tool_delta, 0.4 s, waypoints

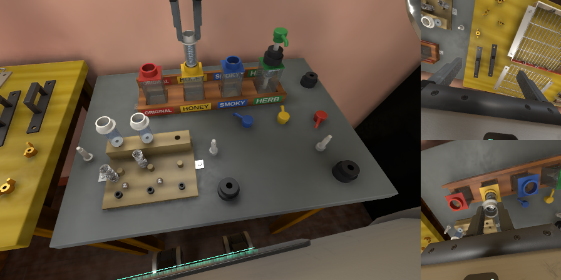R -46 210 414, 0 100 0, 99 0 14, 26. L -439 104 220, 0 100 0, -98 0 -20, 110. Base. Head -11 56. Camera 1210, 0 83 56, 100 0 0

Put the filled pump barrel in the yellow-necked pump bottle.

R500500510500500500494 L500500500 B499500500
